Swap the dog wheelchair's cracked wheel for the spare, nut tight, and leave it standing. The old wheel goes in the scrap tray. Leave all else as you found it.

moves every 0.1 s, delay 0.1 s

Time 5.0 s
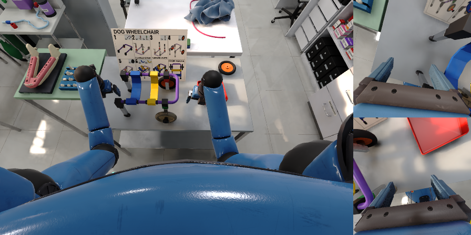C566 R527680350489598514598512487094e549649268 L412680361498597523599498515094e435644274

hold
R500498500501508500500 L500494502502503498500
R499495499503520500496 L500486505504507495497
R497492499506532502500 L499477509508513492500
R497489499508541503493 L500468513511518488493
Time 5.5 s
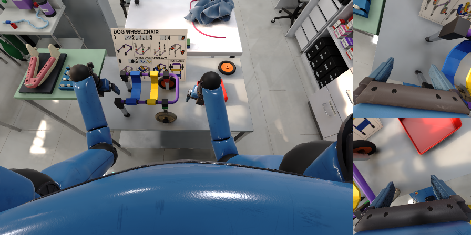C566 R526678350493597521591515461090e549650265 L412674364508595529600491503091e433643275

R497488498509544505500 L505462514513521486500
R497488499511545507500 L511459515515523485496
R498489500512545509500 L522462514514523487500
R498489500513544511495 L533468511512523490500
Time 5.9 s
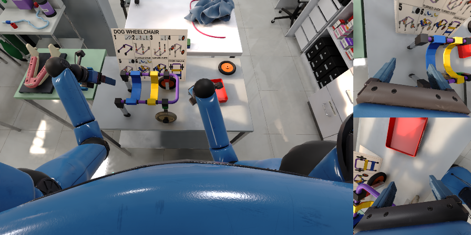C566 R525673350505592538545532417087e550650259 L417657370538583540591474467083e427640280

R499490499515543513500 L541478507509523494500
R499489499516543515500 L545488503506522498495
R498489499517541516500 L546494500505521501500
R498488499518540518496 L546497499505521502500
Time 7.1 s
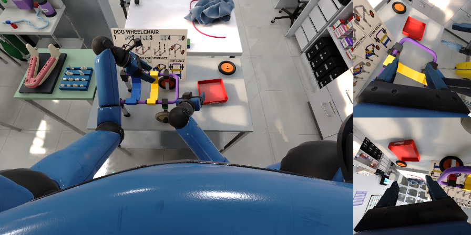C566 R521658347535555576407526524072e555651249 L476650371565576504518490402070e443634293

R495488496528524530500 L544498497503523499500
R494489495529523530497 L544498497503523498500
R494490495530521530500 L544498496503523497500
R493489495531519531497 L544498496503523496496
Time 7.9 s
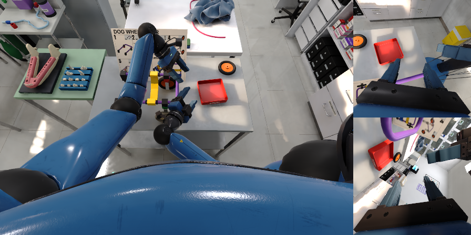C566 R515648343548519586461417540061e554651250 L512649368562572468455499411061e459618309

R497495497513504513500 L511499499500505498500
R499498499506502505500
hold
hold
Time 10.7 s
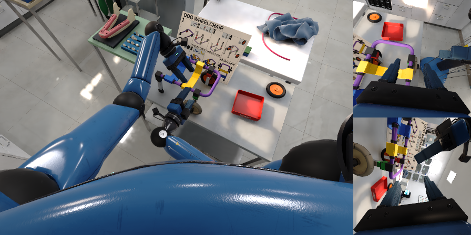C566 R515647342549514586472409531061e554651251 L514649368562571465451500413061e461616311

hold
R500502500 L500502500
R500508499e500508500 L500508499e500508500
R500515499e500517500 L500515499e500517500
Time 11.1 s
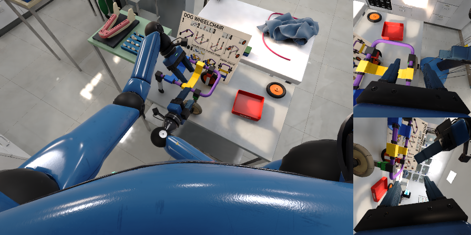C566 R515648342549514586472409531061e554651250 L515650368562571465451500413061e461616310

R500520500e500521500 L500520500e500521500
R500519501e500520500 L500518501e500520500
R500513500e500515500 L500513500e500515500
hold
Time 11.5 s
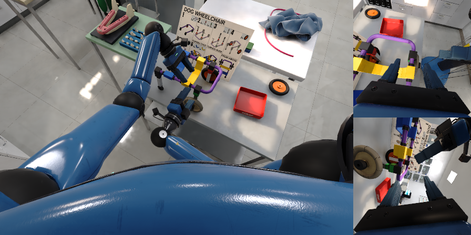C566 R515647342549514586472409531061e554651250 L514649367562571465451500413061e461616310

R500500499
hold
hold
hold
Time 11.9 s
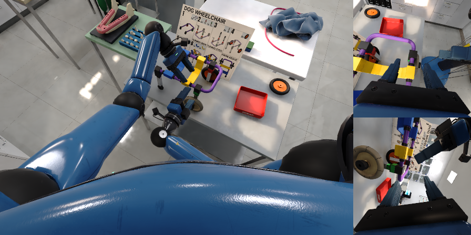C566 R515647342549513586472409531061e554651251 L515649368562571465451500413061e461616311

R501512502500500500497 L507509496500500500495
R503526504 L514517491500500500492
R505540505 L518521488
R506549505499499500500 L519521488500499500500
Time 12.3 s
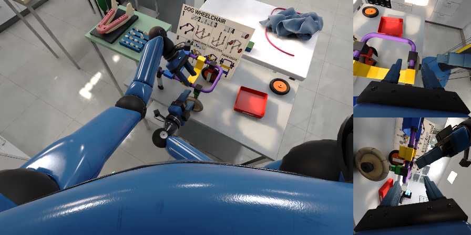C566 R516658344550513586472409530058e554651250 L520655364562571465451500413053e463619308

R505551506499499501492 L517519489
R505548506499499501490 L514516491
R504537504 L512514493
R502525503 L510512494
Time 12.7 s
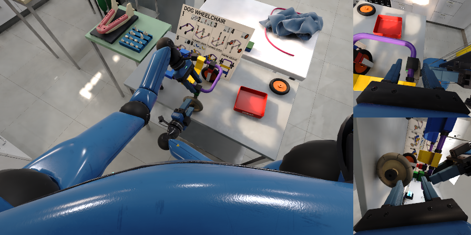C566 R518678346548514586471409530048e553651251 L526663360562571466452500413053e466622304

R500512502 L506506496
R500503500
L500500500
L500500500500500500460
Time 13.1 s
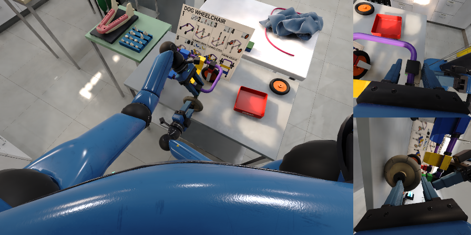C566 R518681347548514586472409531048e553651251 L528664359562571466452500413053e466622304

L500500500500500500460
L500500500500500500460
L500500500500500500460
L500499500500500500470
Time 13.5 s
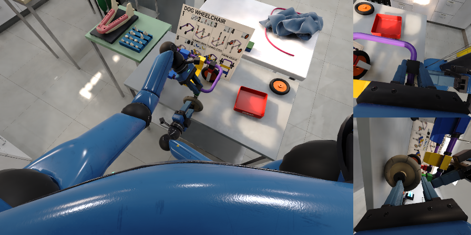C566 R518681347548514586472409531048e553651251 L528665359562571465451500413030e467622304

hold
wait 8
L501496502499500501500
L502493504497500502500
L503490506496500502500
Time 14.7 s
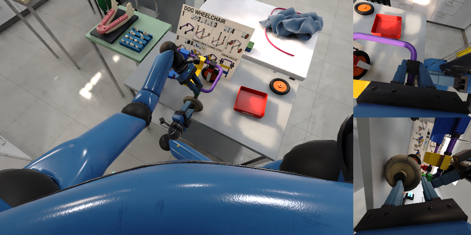C566 R518681346548514586472409531048e553651251 L528664360562571465451499413030e467621304

L503489508495500502500
L503489509495500503500
L503489508496499503500
L502491506497499502500
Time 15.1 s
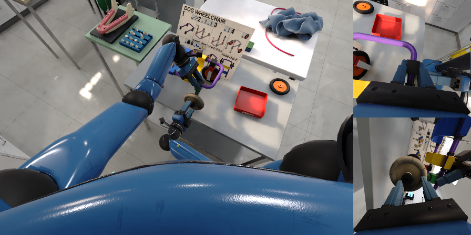C566 R518681346548514586472409531048e553651251 L530660363559569459451490413030e470610313

L501493505498500502500
L500496503499500501500
hold
hold
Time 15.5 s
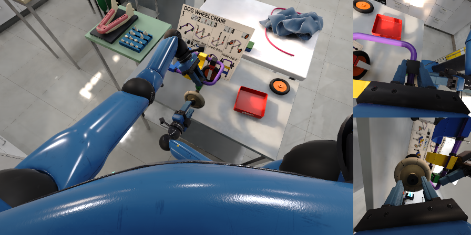C566 R518681346548514586472409531048e553651251 L530658365558569456452486414030e471605316

hold
R504501506
R508502513
R508501514501500499500 L500498500501499501500
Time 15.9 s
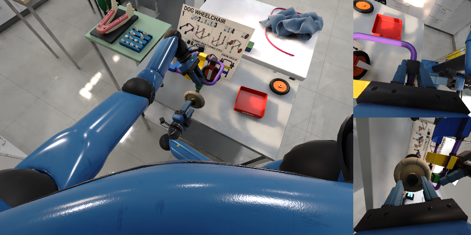C566 R519681348548514586472409531048e553651251 L530658365558569456452486414030e471605316

R506501511
R503500506
hold
R500499499
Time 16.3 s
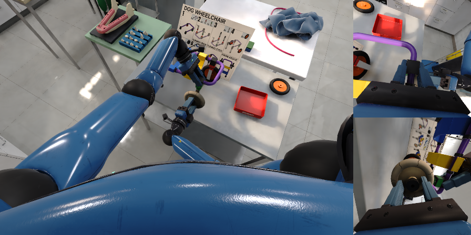C566 R522682353548513587471409530048e552651252 L530658365558569457452486413030e471606315

R500500499500500500460
R500500500500500500460
R500499500500500500460
hold
R500499499500500500460
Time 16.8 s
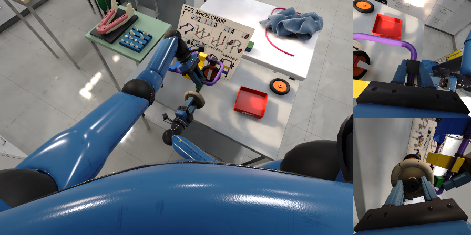C566 R522682353548513587471409530040e551651252 L530658365558569457452486413030e471606315

hold
hold
hold
hold
R500500499
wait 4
R500500499488497479500
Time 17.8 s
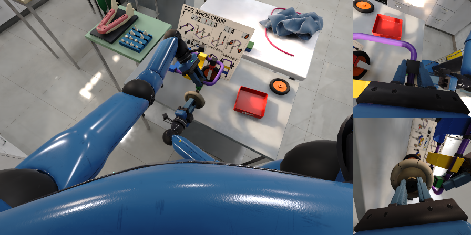C566 R522682353548513587471409530029e552651252 L530658365558569457452486413030e471606315

R500500499476493458500
R500500499472492450500
R500500499472492449500
R500499499472492449500
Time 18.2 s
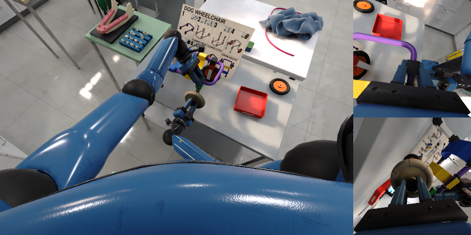C566 R522682353548513587430446547029e552651252 L530658365558569457452486413030e471606315

R500499499472492450500
R500499499472492450500
R500500499472492450500
R500500499472492449500
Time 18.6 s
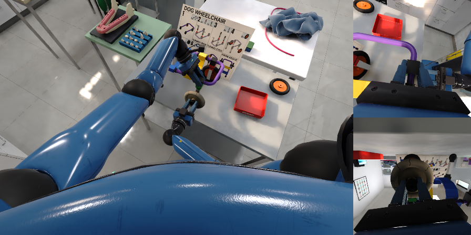C566 R522682353548514587417540539029e552651252 L530658365558569457452486413030e471606315

R499500499472492449500
R499499499472492450500
R499499499472492450500
R500500499472492450500
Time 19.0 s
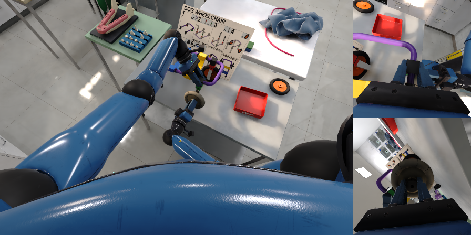C566 R522682353548514587470596501029e552651252 L530658365558569457452486413030e471606315

R500500499472492450500
R499500499472492450500
R499500499472492450500
R499500499472492449500
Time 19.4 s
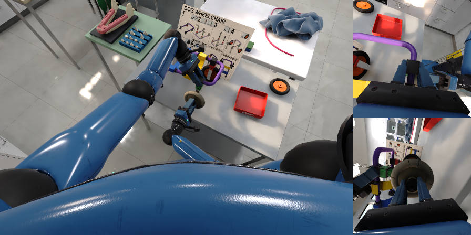C566 R522682353549514586545581462029e552651252 L530658365558569457452486413030e471606315

R500500499472492449500
R500500499472492450500
R500500499472492450500
R500500499472492450500
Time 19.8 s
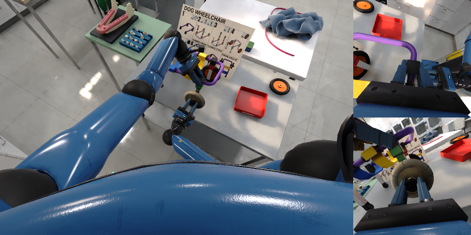C566 R522682353549513586585518450029e552651252 L530658365558569457452486413030e471606315

R500500499472492450500
R500500499472492450500
R500500499471492450500
R500500498471492449500
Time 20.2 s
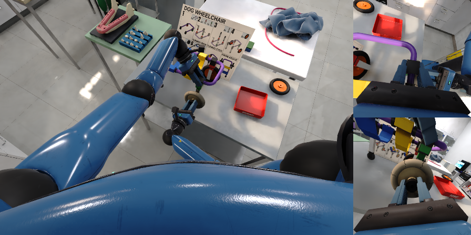C566 R522682353548513587571436470029e552651252 L530658365558569457452486413030e471606315

R500500498473492453511
R500500499482495469500
R500500499494498489500
R499500499509503517500
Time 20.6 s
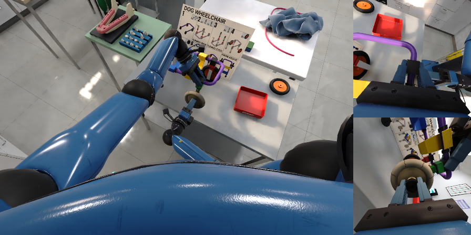C566 R522682353548513586516401506040e552651252 L530658365558569457452486413030e471605315

R500499499522506540500
R500499499528508549500
R500499499529508551500
R499499500528508551500
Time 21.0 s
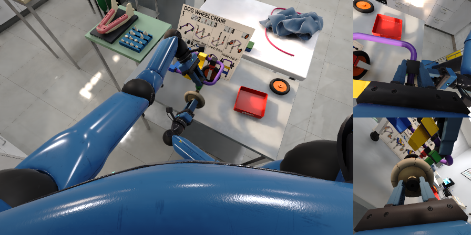C566 R522682352548513587559422479040e552651252 L530658365558569457452486413030e471605315

R500499500528508551500
R500499499529509551500
R500499499529509551500
R500499499528508551500
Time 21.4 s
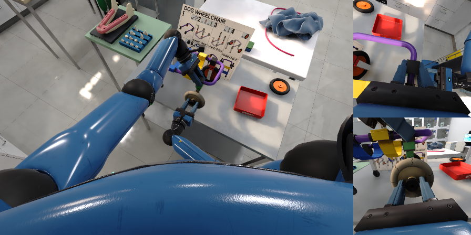C566 R522682352548513586587499451040e552651252 L530658365558569457452486413030e471606315

R500500499528508551500
R500500499529508551500
R500499500529508551500
R500499500528508551500
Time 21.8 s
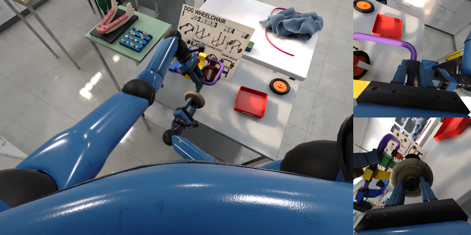C566 R522682352548513587550577460040e552651252 L530658365558569457452486413030e471606315

R500499499528508551500
R500499499529509551500
R500500499528509551500
R499500499528508551500
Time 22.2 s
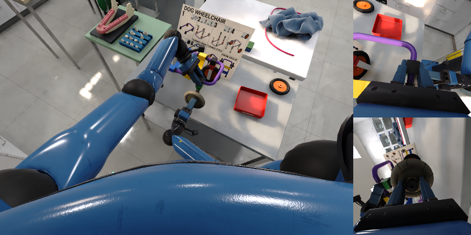C566 R522682352548513586475597499040e552651252 L530658365558569457452486413030e471606315

R499499499529508551500
R500499499529508551500
R500499500527507548460
R500500500518505532500
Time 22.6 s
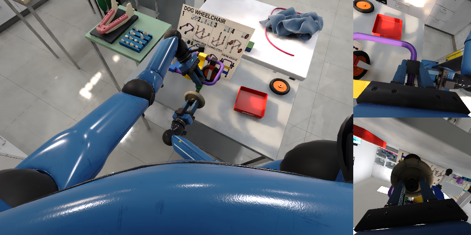C566 R522682352548513587419543539040e552651252 L530658365558569457452486413030e471606315

R500500499506502511500
R500499499490497483500
R500499499478494460500
R500499499473492451500
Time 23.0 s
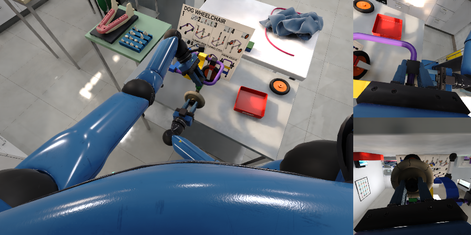C566 R522682352548514587416535541031e552651252 L530658365558569457452486413030e471605315

R499499499472492449500
R499499499472492449500
R499499500471492449500
R499500500471492449500
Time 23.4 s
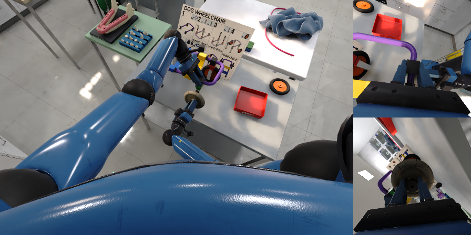C566 R522682352548514586466594504031e552651252 L530658365558569456452486413030e471605315

R499500499471491449500
R500500499471491449500
R500500499472492449500
R499500499472492449500
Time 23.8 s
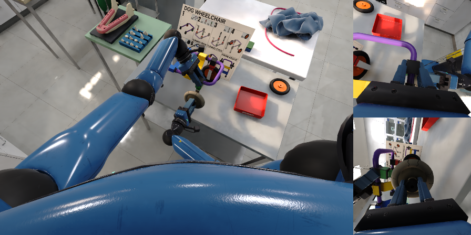C566 R522682352548513586542583464031e552651252 L530658365558569457452486413030e471606315

R499500499471492449500
R499500499471491449500
R500501499471491449500
R500501499471492449500
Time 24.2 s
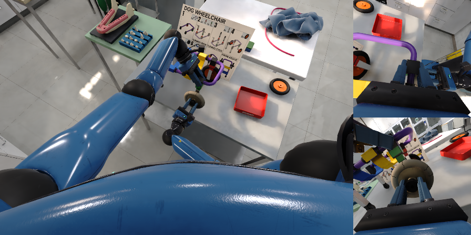C566 R522681352548513586584521450031e552651252 L530658365558569457452486413030e471606315

R500501498471492449500
R500501498471492449500
R500501498471492449500 L499498501
R500501498471492449500
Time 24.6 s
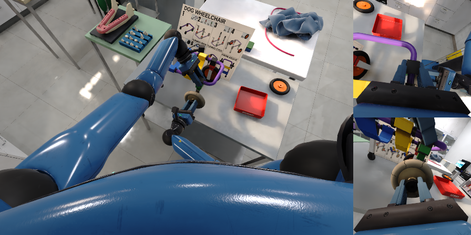C566 R522682353548513586571437470031e552651252 L530658365558569457452486413030e471606315

R500500498473492452510
R500500498482495468500
R500500498492498485500
hold
